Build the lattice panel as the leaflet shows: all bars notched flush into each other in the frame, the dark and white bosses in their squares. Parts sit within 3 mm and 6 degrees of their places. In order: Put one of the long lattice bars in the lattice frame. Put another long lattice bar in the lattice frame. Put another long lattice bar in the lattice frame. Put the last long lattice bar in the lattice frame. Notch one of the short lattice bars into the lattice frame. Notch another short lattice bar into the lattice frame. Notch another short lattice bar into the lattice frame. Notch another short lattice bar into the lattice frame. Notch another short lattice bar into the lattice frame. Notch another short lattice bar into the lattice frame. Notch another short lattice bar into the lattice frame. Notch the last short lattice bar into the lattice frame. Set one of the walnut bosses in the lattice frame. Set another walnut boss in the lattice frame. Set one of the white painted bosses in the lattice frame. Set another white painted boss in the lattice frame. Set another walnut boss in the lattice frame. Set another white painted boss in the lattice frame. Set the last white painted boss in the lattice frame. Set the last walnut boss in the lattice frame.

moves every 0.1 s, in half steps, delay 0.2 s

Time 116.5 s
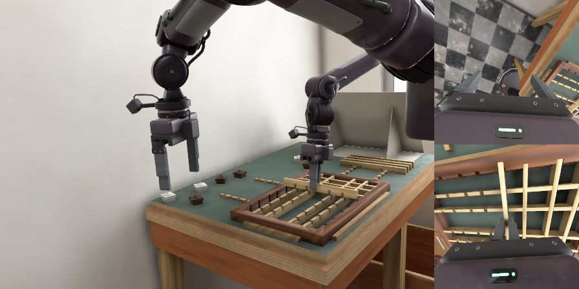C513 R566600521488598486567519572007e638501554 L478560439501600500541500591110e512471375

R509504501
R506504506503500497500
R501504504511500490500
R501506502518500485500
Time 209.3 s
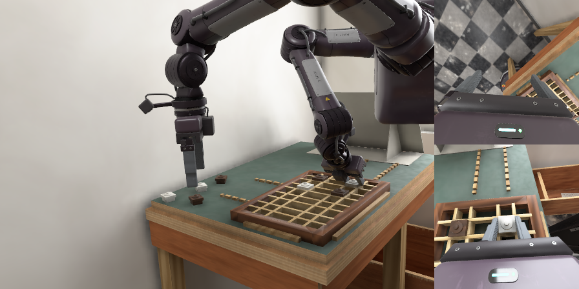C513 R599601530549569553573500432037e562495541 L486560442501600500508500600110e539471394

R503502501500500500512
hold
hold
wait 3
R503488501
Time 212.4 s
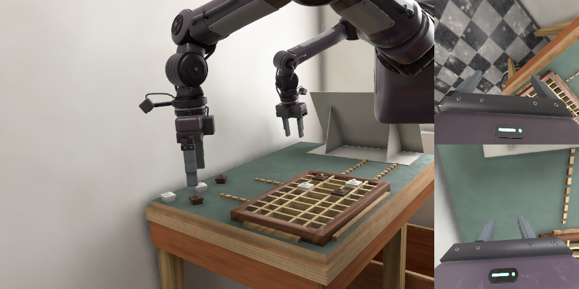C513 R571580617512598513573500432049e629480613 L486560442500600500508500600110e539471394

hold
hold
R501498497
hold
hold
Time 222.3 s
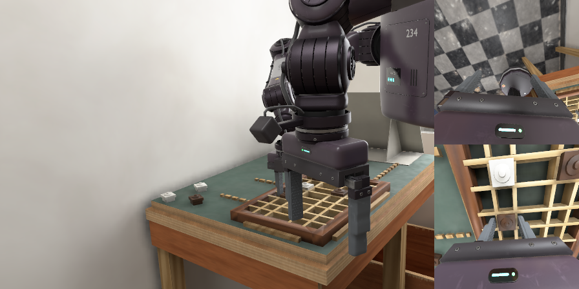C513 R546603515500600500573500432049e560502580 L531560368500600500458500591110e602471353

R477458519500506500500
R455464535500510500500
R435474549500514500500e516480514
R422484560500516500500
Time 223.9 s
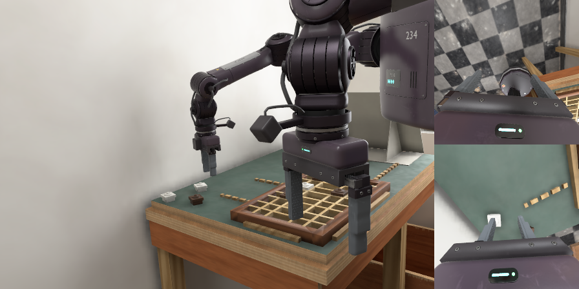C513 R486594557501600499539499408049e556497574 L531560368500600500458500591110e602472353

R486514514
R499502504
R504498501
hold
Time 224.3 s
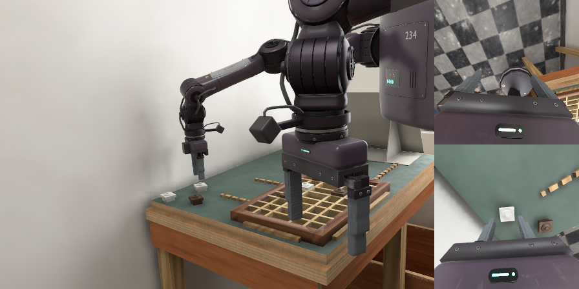C513 R479598563500600500533500406049e549502564 L531560368500600500458500591110e602472352

hold
hold
R504518499
R506536498
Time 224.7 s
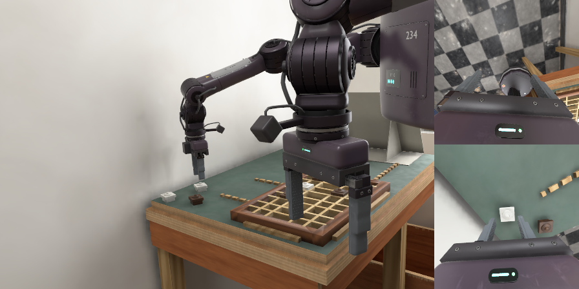C513 R479598563500600500533500406049e549502565 L531560368500600500458500591110e602472352

R506540498498500501500
R504532501
R504518501
hold
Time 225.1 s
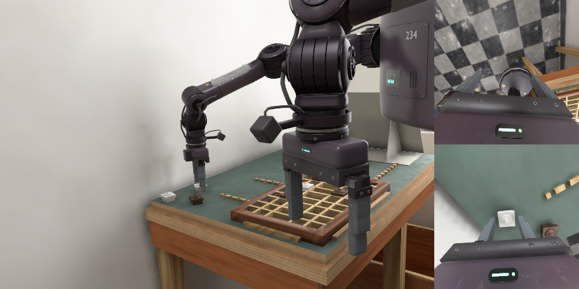C513 R479605562500600500533500406049e549506563 L531560368500600500458500591110e602472352

hold
R504498501500500500460
R504498499500500500460
R504498499500500500460
hold
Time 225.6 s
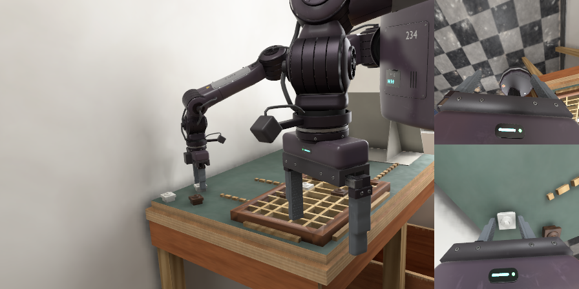C513 R479606562500600499533499406049e549507563 L531560368500600500458500591110e602472352

R504498501500500500462
hold
R504496501
R504488501
R504476501
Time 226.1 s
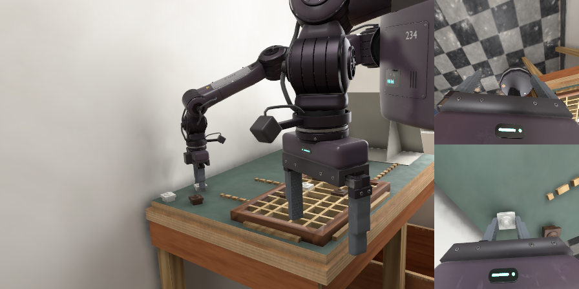C513 R479606562500600499533499406037e549507563 L531560368500600500458500591110e602472352

R504462501
R505450496
R522448486500496500500
R540452471500492500500
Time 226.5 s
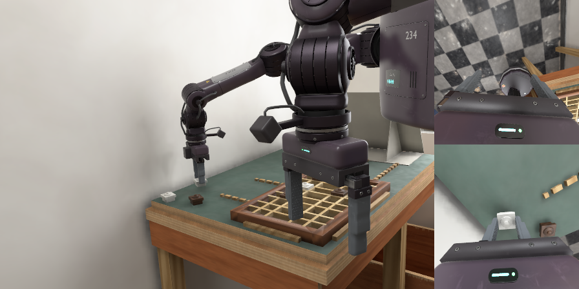C513 R479600562500600500533500406037e549505564 L531560368500600500458500591110e602472352

R561460457500490500500
R576470445499488498500e535474545
R582478439499488498500
R583484436499488498500
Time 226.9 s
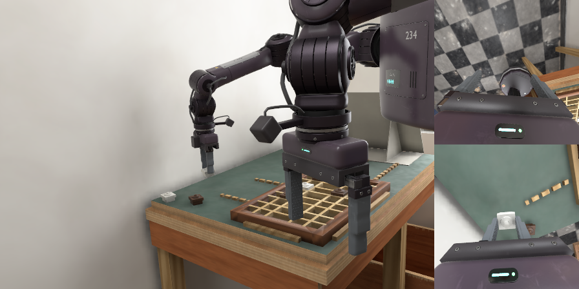C513 R489591555500600500539500408037e556498574 L531560368500600500458500591110e602472352

R583488436499488498500
R583490436500488500500
R584494438500488500500
R584496438497488499500e505488502
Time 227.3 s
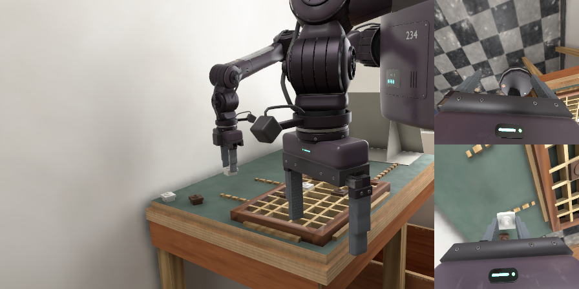C513 R507588541500600500547500412037e563495582 L531560368500600500458500591110e602472353

R584498438499486498500e499478498
R584500438500486500500e493488492
R584502438499488498500
R581504437499488498500
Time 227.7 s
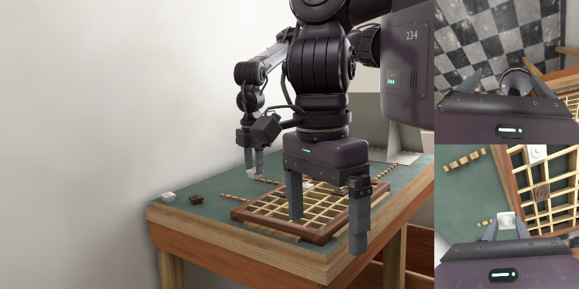C513 R525587527500600500556500417037e565493584 L531560368500600500458500591110e602472353

R582506439500488500500
R584508438498488501500
R582512439498488501500e463504456
R581516441499488498500
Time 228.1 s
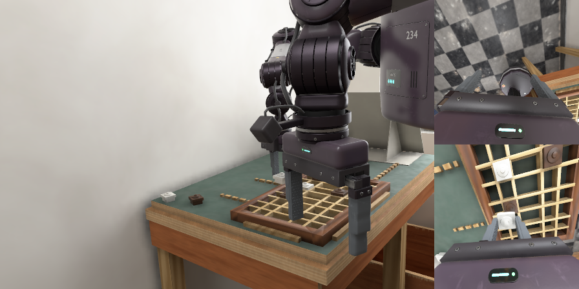C513 R543588513500600500563500423037e562494580 L531560368500600500458500591110e602472353

R577522443499488498500
R570528447500488500500
R552532462500490500500
R532530478498494501500
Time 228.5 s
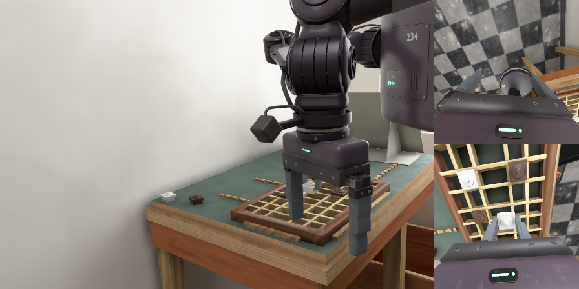C513 R561593500500600500570500429037e553496569 L531560368500600500458500591110e602473353

R514520493
hold
hold
hold
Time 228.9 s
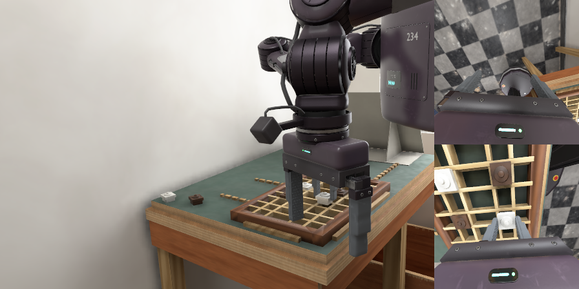C513 R567598495500600500573500432037e547501560 L531560368500600500458500591110e602473353

hold
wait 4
R499504503
R498508501
R500510500
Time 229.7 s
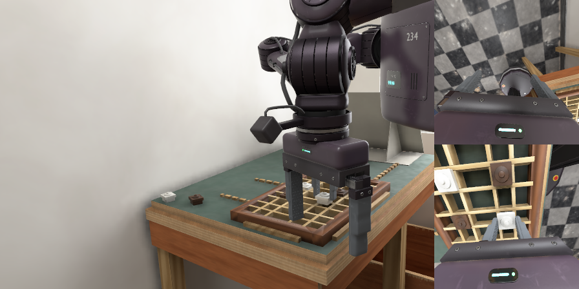C513 R566598495500600500573500432037e547501561 L531560368500600500458500591110e602473353

R502512499
R503516501
R501520502
R501512502
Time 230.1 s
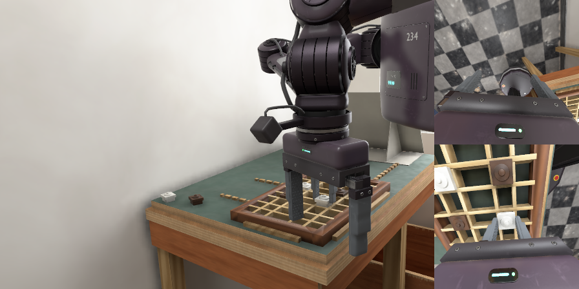C513 R566600495500600500573500432037e547502560 L531560368500600500458500591110e602472353

hold
hold
R501502502500500500512
hold
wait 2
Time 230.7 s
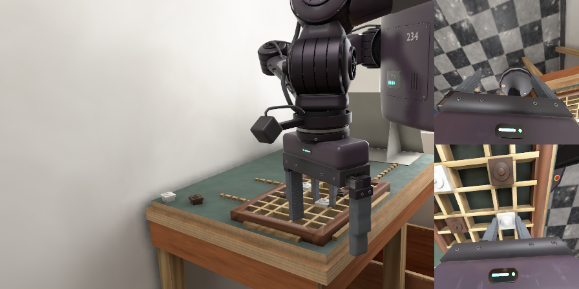C513 R566603495500600500573500432037e547504560 L531560368500600500458500591110e602473353

hold
hold
R503488503
R503468503e499476503
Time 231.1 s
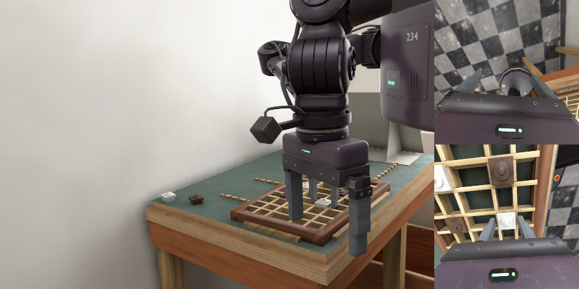C513 R566603495500600500573500432049e547504560 L531560368500600500458500591110e602473353

R486456507499500503500
R459458517495502504500
R434468530491504505500
R412478540491506510500
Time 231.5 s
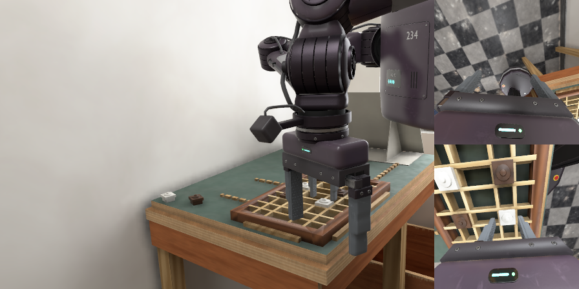C513 R564597496499600499573500432049e548499562 L531560368500600500458500591110e602472353

R402484546491508510500e547488560
R399488545491508510500e544490550
R399490543491506510500
R399492545493506511500
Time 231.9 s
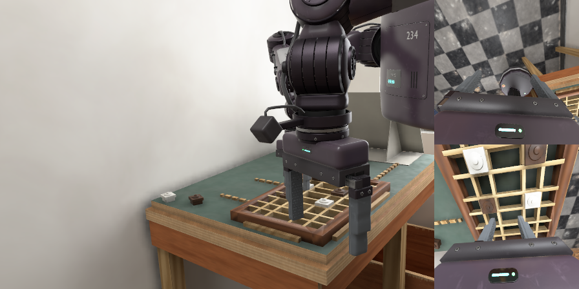C513 R546592504494600493570499429049e558496577 L531560368500600500458500591110e602472353

R399492545491506512500
R401496544491506510500
R399498545491508512500e506498506
R399498545491508512500
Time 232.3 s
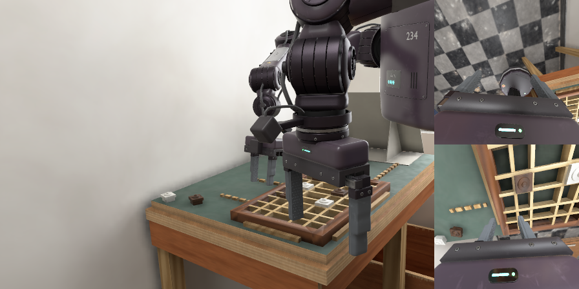C513 R523590513486598487567500425049e565496584 L531560368500600500458500591110e602472353

R399496545491506512500
R400498542491506512500
R400502542493508511500
R401502544493508511500e475506477
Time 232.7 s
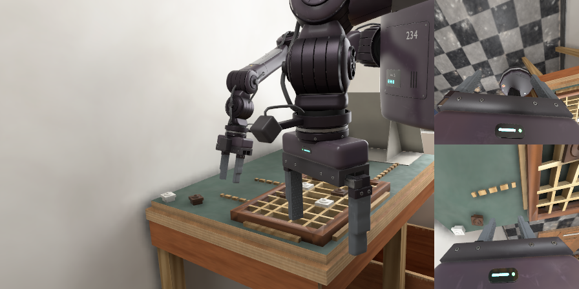C513 R500590523477596481563499422049e566497585 L531560368500600500458500591110e602472353

R401504544491506512500e470508470
R399504545492506513500e468512469
R403510543494508513500
R404514541493508511500
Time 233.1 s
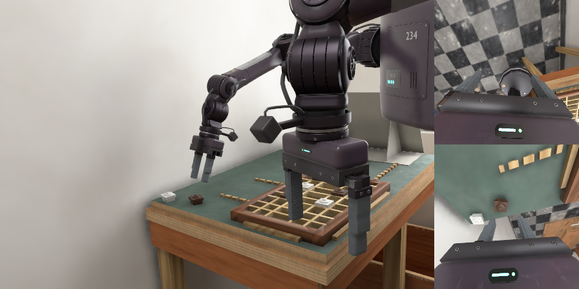C513 R477591533469592476559499419049e562499581 L531560368500600500458500591110e602472353

R419518535493506511500
R445520524495504508500
R471518513498504505500
R491508503
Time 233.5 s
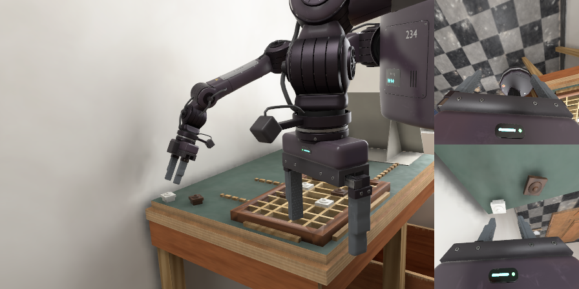C513 R456594542460588473555499416049e554504572 L531560368500600500458500591110e602472352

hold
hold
hold
hold
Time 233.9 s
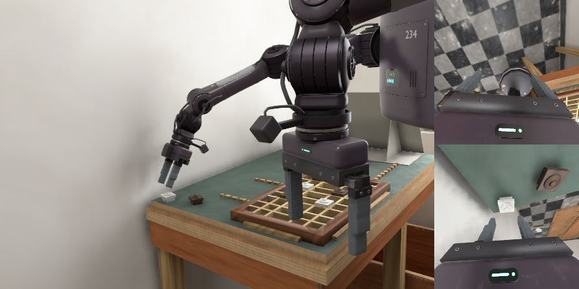C513 R452596543458587473553500415049e552507569 L531560368500600500458500591110e602472352

hold
hold
R506498500
hold
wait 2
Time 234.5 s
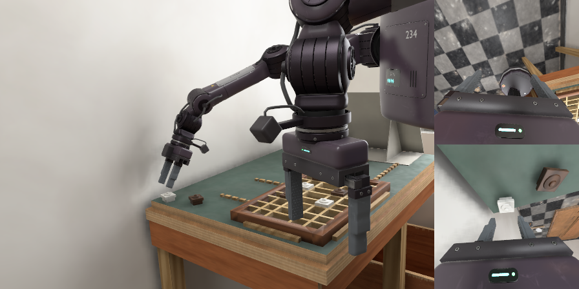C513 R452597543458587473553500415049e552507569 L531560368500600500458500591110e602472352

R504518501
R507536502500498500500
R506540500
R504532501
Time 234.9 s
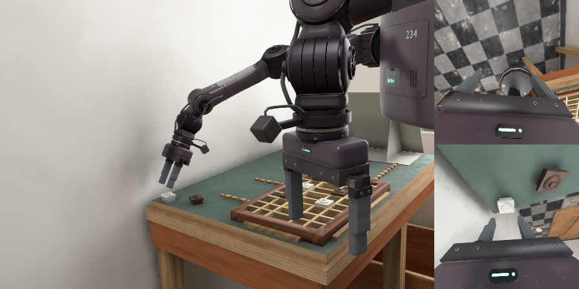C513 R452598543458587473553500415049e552508569 L531560368500600500458500591110e602472352

R504516501
hold
hold
R502498499500500500460
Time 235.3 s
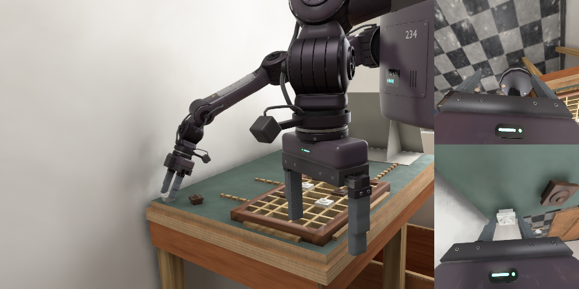C513 R453605543458587473554499416049e552512567 L531560368500600500458500591110e602472352

R502498499500500500460
R504500499500500500460
R504498501500500500460
R503498501500500500490
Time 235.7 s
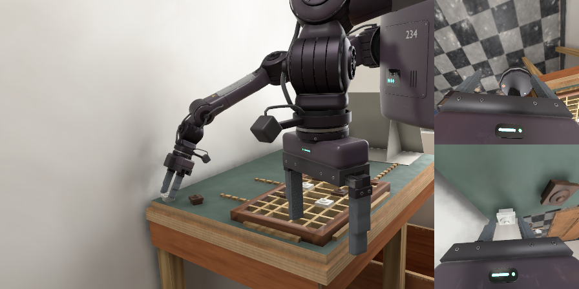C513 R453605543458587473554499416046e552512567 L531560368500600500458500591110e602472352

R503498501501500502490
R504496501501500502490
R504488501
R502476499
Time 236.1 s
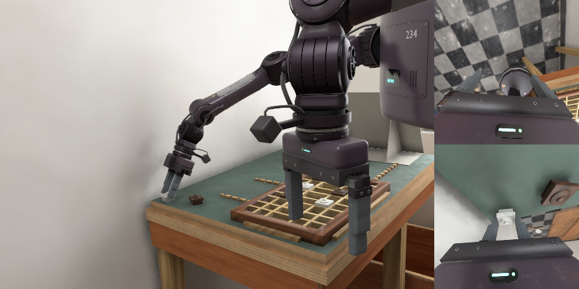C513 R453605543458587473554500416037e552512567 L531560368500600500458500591110e602472352

R502460499
R506450498
R524448489499498498500e513466519
R546450475499494498500e522464532
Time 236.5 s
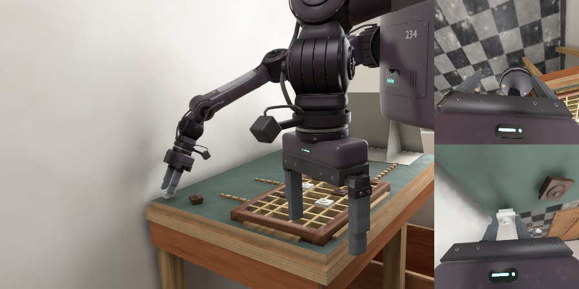C513 R453600543458586473554500416037e553509569 L531560368500600500458500591110e602472352

R569460460500492500500e533470544
R582470449500492500500
R589480445500492500500
R590486444498492501500
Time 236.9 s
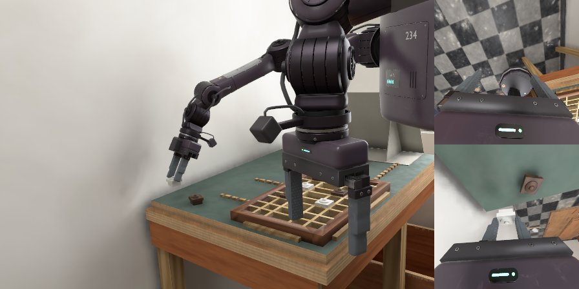C513 R462590538459587472557500418037e559501578 L531560368500600500458500591110e602472352

R590492444497492499500
R590494444499490498500
R593496445500490500500e523496515
R593500445500492500500e517498513
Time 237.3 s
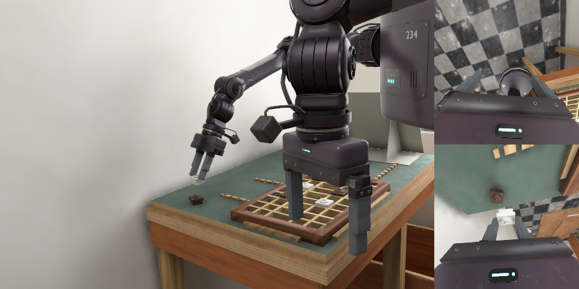C513 R481587526460586469561500421037e568500587 L531560368500600500458500591110e602472353

R590502444500492500500e513500508
R590506444499492498500
R591510446499492498500
R589514447500490500500
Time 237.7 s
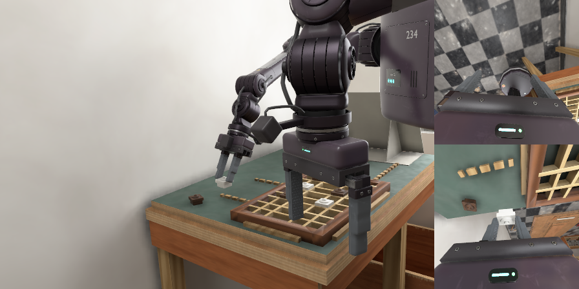C513 R501587514463587467567500425037e573500590 L531560368500600500458500591110e602472353

R585522448498490501500
R579528453498492501500
R558532466500494500500e480508486
R536532481e479506484
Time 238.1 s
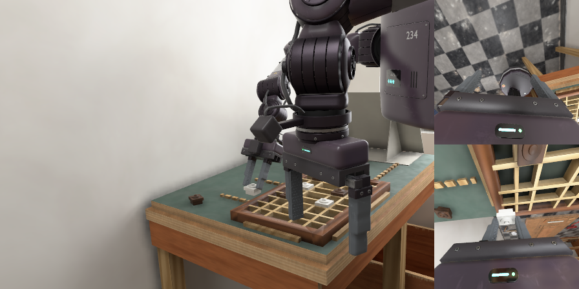C513 R521591502465587464571500430037e574502591 L531560368500600500458500591110e602472353

R514518493500498500500e492510495
R506506500e498506501
hold
hold
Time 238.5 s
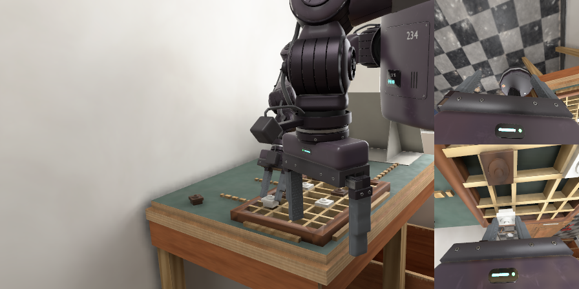C513 R529597496466587463573500432037e571505589 L531560368500600500458500591110e602472353

hold
R500498500
R500502500
R501506502
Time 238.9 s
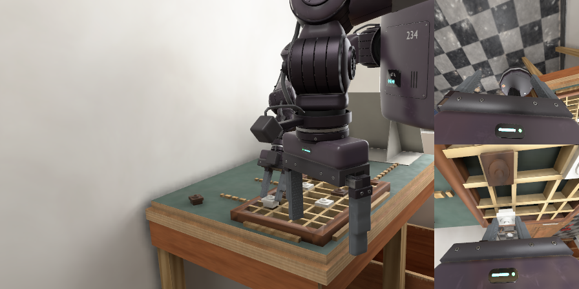C513 R530597497466587463574500432037e571505589 L531560368500600500458500591110e602472353

R501510504
R503512503
R503514501
R503520501
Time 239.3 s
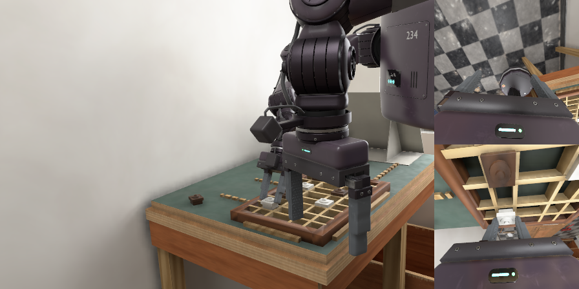C513 R529599497466587463574500432037e571505589 L531560368500600500458500591110e602472353

R502516499
R502506499
hold
hold
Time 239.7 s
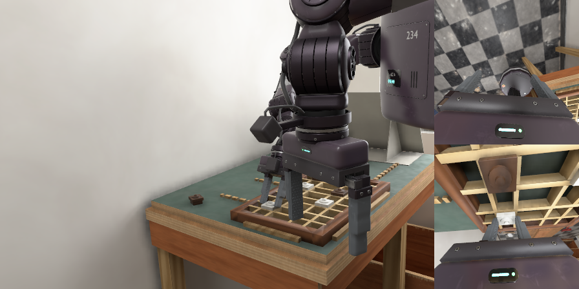C513 R529601497466587463574500432037e570506588 L531560368500600500458500591110e602472353

R503504501500500500512
hold
hold
hold
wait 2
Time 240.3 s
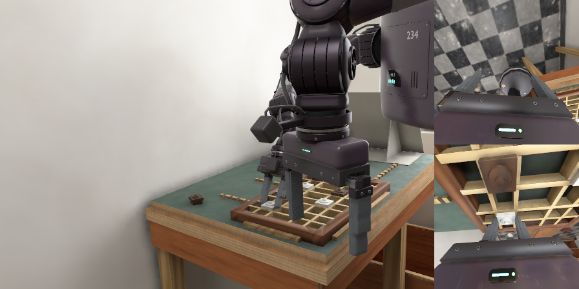C513 R529601497466587463573500432037e570506588 L531560368500600500458500591110e602472353

R502486499
R502464499
R496458506502494499500
R484466514505484496500
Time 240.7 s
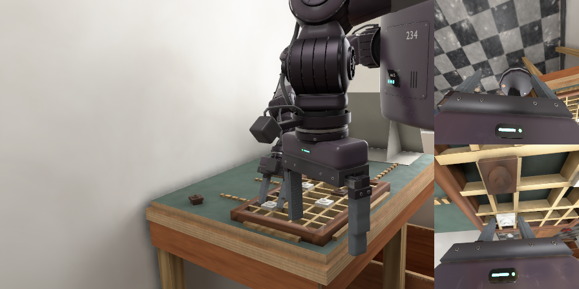C513 R529601497466587463574500432049e570506588 L531560368500600500458500591110e602472353

R468476524508476493500
R456484531510472492500
R451490535512468491500e474478480
R452492537514468493500e467472474
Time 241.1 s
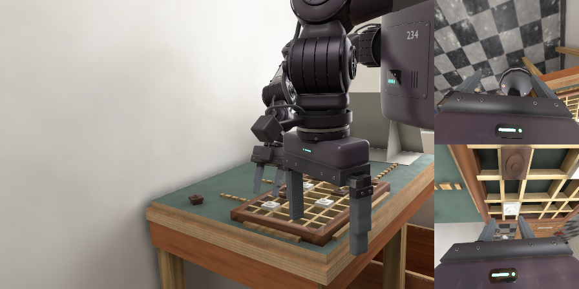C513 R525594500473589463580500441049e571503589 L532560368500600500458500591110e602472353

R452494537515468495500
R450496539513468495500
R450498539513468495500
R448500540516468496500
